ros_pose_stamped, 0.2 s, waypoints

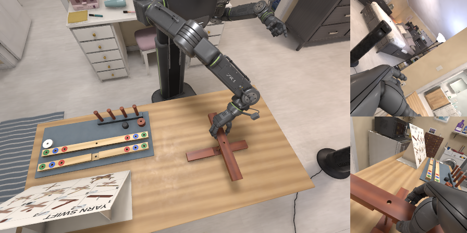R 651 -137 116, 38 -10 -92, -25 -97 0, 34, tips 13 16 105, 19 62 105, 5 62 105, -8 35 47, -18 35 43. L 352 367 268, 67 -75 3, -74 -65 19, 61, tips 13 11 103, 13 -89 104, 5 -37 62, -8 -34 56, -18 -33 50. Base. Camera 798 -442 767, -43 23 -88, 45 89 1
right_pose: {position: {x: 0.6509, y: -0.1374, z: 0.1159}, orientation: {x: 0.972, y: -0.121, z: 0.199, w: 0.026}}
right_gripper: {position: 0.0341}
right_thumb: {thumb_x: 0.0126, thumb_y: 0.0157, thumb_z: 0.1046}
right_index: {index_x: 0.0194, index_y: 0.0624, index_z: 0.1055}
right_middle: {middle_x: 0.0049, middle_y: 0.0624, middle_z: 0.1050}
right_ring: {ring_x: -0.0080, ring_y: 0.0353, ring_z: 0.0470}
right_little: {little_x: -0.0182, little_y: 0.0348, little_z: 0.0431}
left_pose: {position: {x: 0.3517, y: 0.3667, z: 0.2679}, orientation: {x: 0.659, y: -0.221, z: 0.624, w: 0.356}}
left_gripper: {position: 0.0607}
left_thumb: {thumb_x: 0.0127, thumb_y: 0.0106, thumb_z: 0.1032}
left_index: {index_x: 0.0127, index_y: -0.0888, index_z: 0.1038}
left_middle: {middle_x: 0.0050, middle_y: -0.0365, middle_z: 0.0625}
left_ring: {ring_x: -0.0079, ring_y: -0.0339, ring_z: 0.0557}
left_little: {little_x: -0.0177, little_y: -0.0326, little_z: 0.0502}
base: {forward: 0.0000, left: 0.0000, turn_left: 0.000}

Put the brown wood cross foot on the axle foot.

right_pose: {position: {x: 0.6496, y: -0.1411, z: 0.1093}, orientation: {x: 0.971, y: -0.122, z: 0.203, w: 0.023}}
right_gripper: {position: 0.0191}
right_thumb: {thumb_x: 0.0156, thumb_y: 0.0450, thumb_z: 0.0945}
right_index: {index_x: 0.0188, index_y: 0.0470, index_z: 0.1021}
right_middle: {middle_x: 0.0045, middle_y: 0.0471, middle_z: 0.1001}
right_ring: {ring_x: -0.0081, ring_y: 0.0354, ring_z: 0.0468}
right_little: {little_x: -0.0177, little_y: 0.0340, little_z: 0.0437}
left_pose: {position: {x: 0.3517, y: 0.3666, z: 0.2679}, orientation: {x: 0.659, y: -0.221, z: 0.625, w: 0.355}}
left_gripper: {position: 0.0604}
left_thumb: {thumb_x: 0.0126, thumb_y: 0.0103, thumb_z: 0.1033}
left_index: {index_x: 0.0126, index_y: -0.0890, index_z: 0.1042}
left_middle: {middle_x: 0.0049, middle_y: -0.0369, middle_z: 0.0624}
left_ring: {ring_x: -0.0080, ring_y: -0.0339, ring_z: 0.0555}
left_little: {little_x: -0.0183, little_y: -0.0323, little_z: 0.0503}
